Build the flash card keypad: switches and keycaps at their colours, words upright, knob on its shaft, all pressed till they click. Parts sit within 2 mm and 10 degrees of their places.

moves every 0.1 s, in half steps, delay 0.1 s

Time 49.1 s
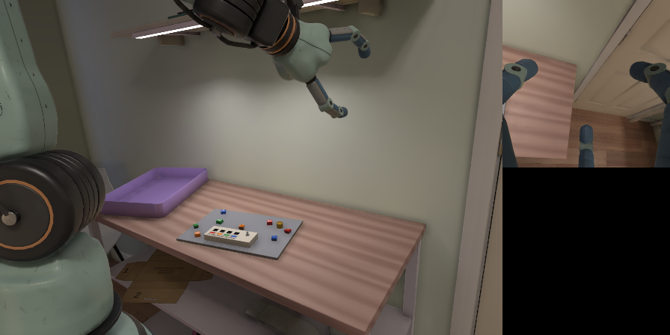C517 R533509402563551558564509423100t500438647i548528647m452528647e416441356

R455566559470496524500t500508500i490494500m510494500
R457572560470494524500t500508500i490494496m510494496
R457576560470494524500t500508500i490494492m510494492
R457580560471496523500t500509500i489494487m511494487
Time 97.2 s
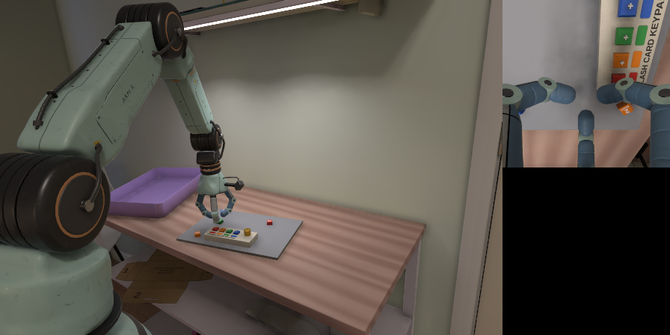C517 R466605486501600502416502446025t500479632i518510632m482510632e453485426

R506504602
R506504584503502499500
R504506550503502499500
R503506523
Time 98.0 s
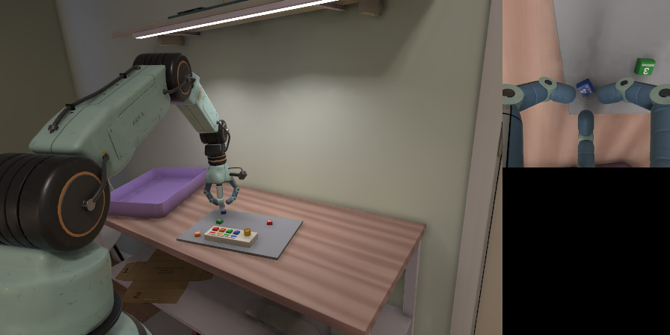C517 R468607508501600502415502447026t500479633i518510632m482510633e453501434

R500508500
R498516499500502500500
R497522501
R497524501
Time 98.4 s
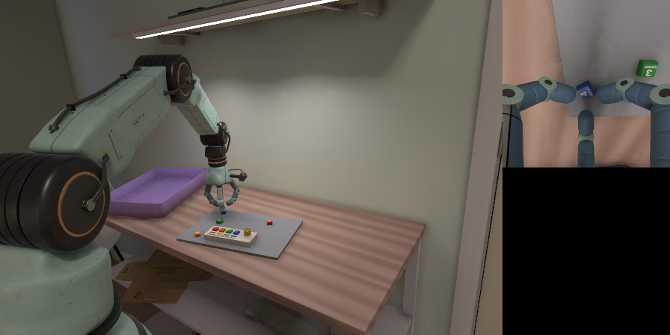C517 R468609508501600502415502448026t500479633i518510632m482510633e453503435

R500518500
R500510500t500505500i496498501m505498500
R500506500
R500504500t500505500i496498500m505498500
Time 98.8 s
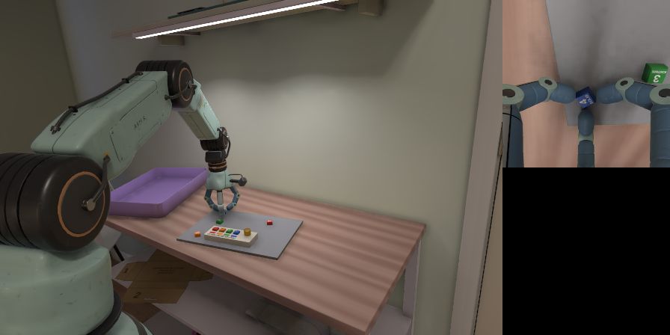C517 R467612508501600502415502448020t500483633i516509633m484509633e453505435

Rt500504500i495497500m505497500
Rt500499500i495497500m500499500
Rm500499499
Rt500501499i499499499m502498499
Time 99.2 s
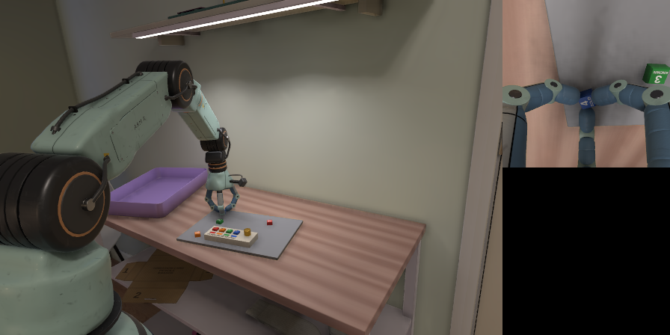C517 R467612508501600502415502448016t500483633i512507634m486509634e453505435

R501500498t500504498i497498497m505497497
R502496492500502500500
R505490482500504500500
R513474457500508500500
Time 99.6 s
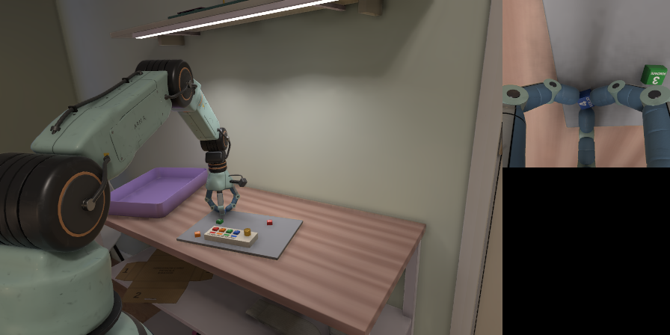C517 R468612507501600502414502449015t500483633i512507633m486509633e453502434

R522462429500514500500m505496497
R527462407500518500500
R532470394499520502500i496498498
R532482391499522502500t500505497i496498497m506495496
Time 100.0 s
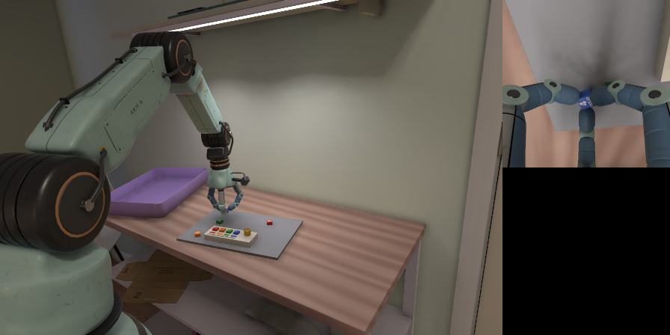C517 R473605491502600502409502459015t500483633i512507633m486509634e457484424

R531492393497522501500i495498497
R530498402498520499500
R526500418498516499500
R515500444499510502500
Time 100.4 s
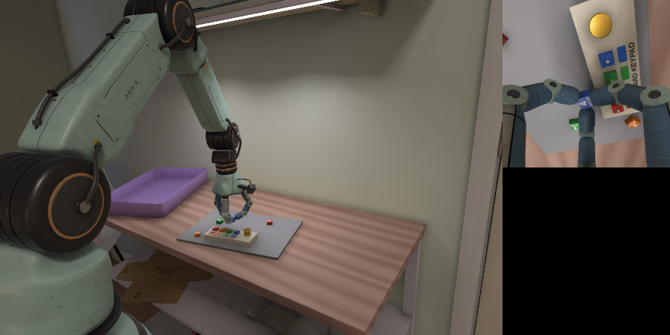C517 R479603468502600502404502473015t500483633i512507633m486509634e461474414

R507500472499506502500
R503500490
hold
R500500500498500499500
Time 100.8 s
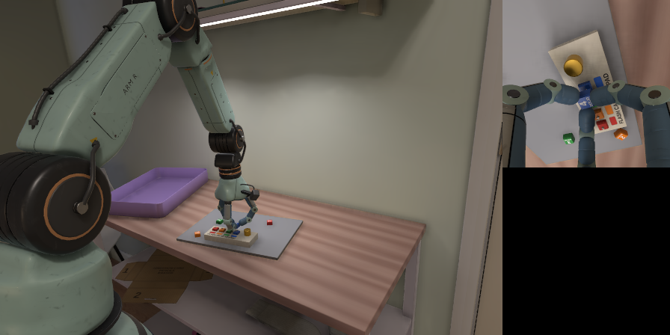C517 R481603463501600502403501477015t500483633i512507633m486509634e462473413

hold
hold
hold
R500504500500504500500i496499498m506495495
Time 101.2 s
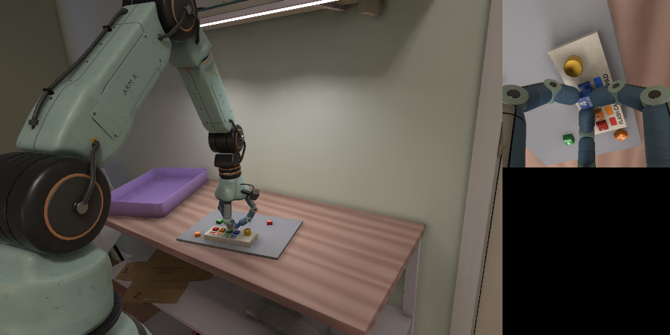C517 R481603463501600501403502477015t500483633i512507633m486509634e461473413

R500508500500508500500
R500510500
R500508500
R500508500
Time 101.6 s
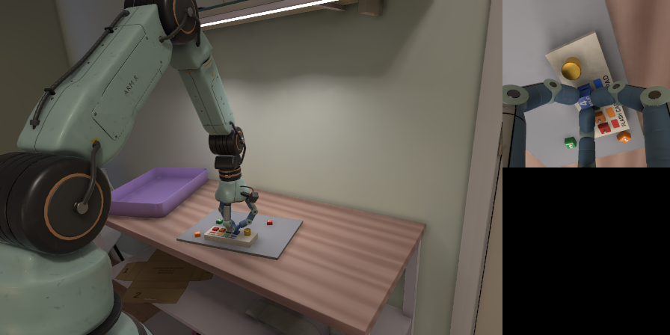C517 R481605463501600501402502481015t500483633i511508633m486509633e462474414

R500508500
R500506500
hold
hold
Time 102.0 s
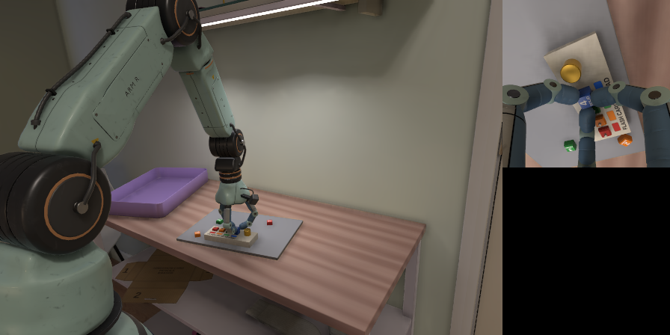C517 R481606463501600501402502481015t500483633i511508633m486509633e462474414

R500502500t500504498i498498499m504495497
Rt500501499i499499499m502498499
R500500500t500499500i501501500m499501500
R500498500t500497500i503502500m497502500
R500490500t500496500
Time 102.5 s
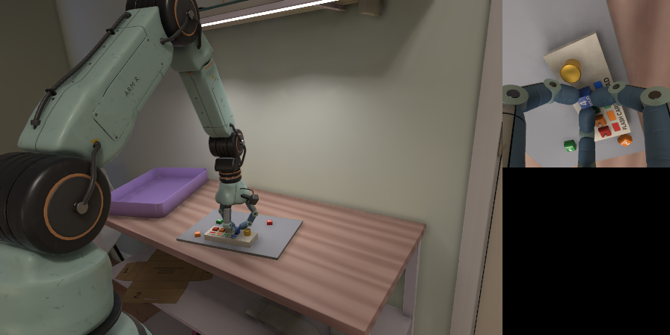C517 R481606463501600501402502481017t500482633i512508633m486510633e462474414

R500484500t500506499i496497500m504496499
R500484500t500507499i496496500m505496499
R499490502
Rt500505500i495497500m504497500
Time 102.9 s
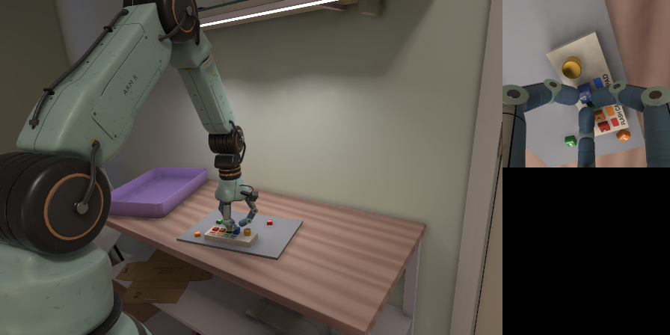C517 R481603463501600501402502481010t500487632i510506633m488507633e461473413

Rt500504500i495497500m504497500
Rt500504500m504498500
Rt500505500i496498499m505498500
Rt500505500m505498500
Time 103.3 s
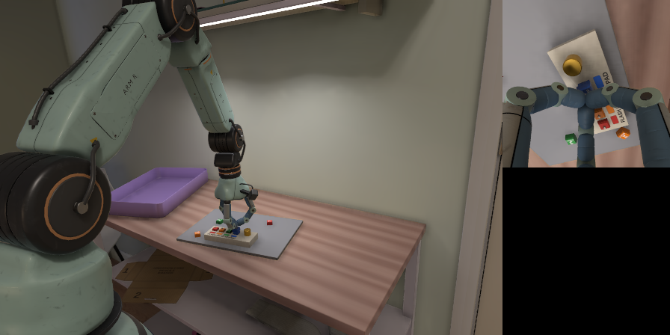C517 R481603463501600501402502481000t500491633i506504634m492505633e461473413

R500506500t500501499m502499499
R501512498t500503498i494496497m504497497
R501516498i494496496
R500518500
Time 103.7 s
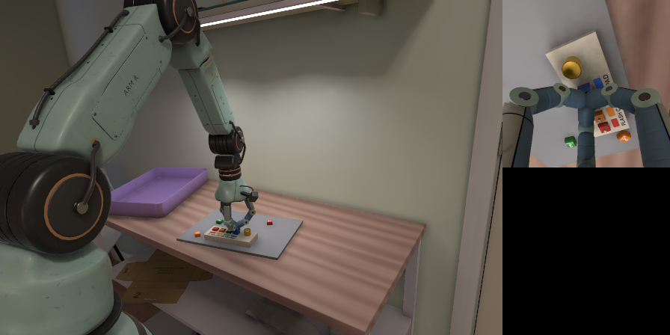C517 R481605463501600501402502481000t500492633i505503633m493504633e462474414

R500522500
R500526500t500505497i493495495m507496496
R500526500t500507496i490494493m510495494
hold
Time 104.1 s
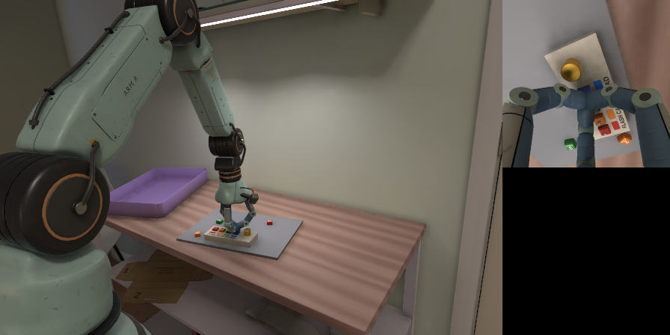C517 R481606463501600502402502481000t500493631i505503631m493503631e462474414

hold
R499508502
R499494502i490494495m508496496
R496490507500502500500t500501498i496497496m504498497
R490490517500504500500t500492500i505503498m495503499
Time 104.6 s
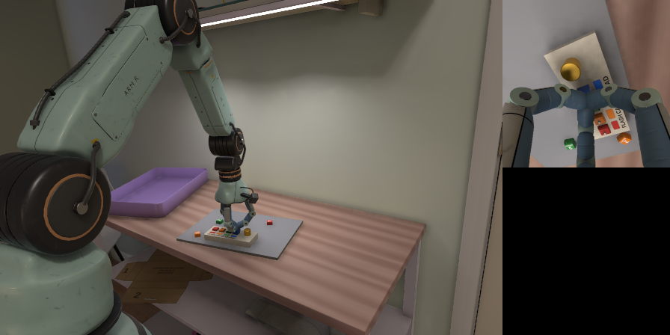C517 R481605463501600501402502481000t500493632i505503633m494503632e461474414

R479494541500508500500t500486502i512507500m489507501
R465496565500514500500t500488501i512507500m489507501
R453498586500518500500
R450500593501518498500
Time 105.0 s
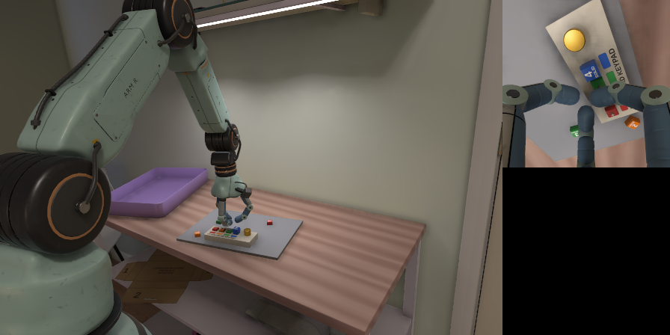C517 R475603474501600501401501489021t500480633i515509632m484509632e457478419

R457508579501516498500
R468512560502512501500
R482514536502508501500
R495512513
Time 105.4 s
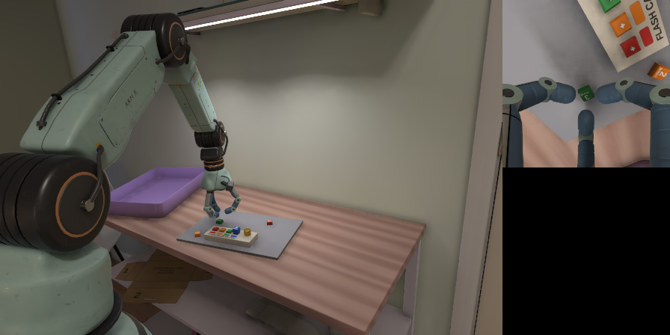C517 R467605489501600501400501500025t500479633i518510632m482510633e453486426

hold
R498502499
hold
hold
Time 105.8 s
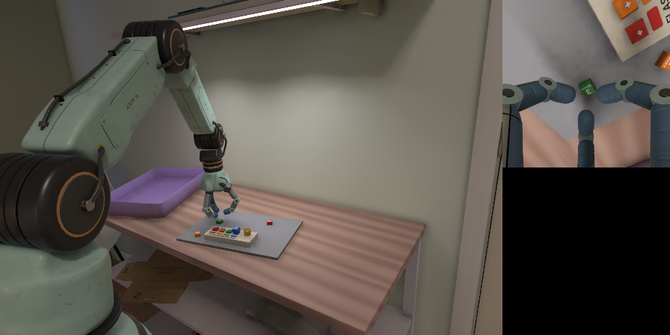C517 R466606490502600501400502500025t500479633i518510632m482510633e453486426

R500510500
R498518499500502500500
R497524501
R497524501500502500500
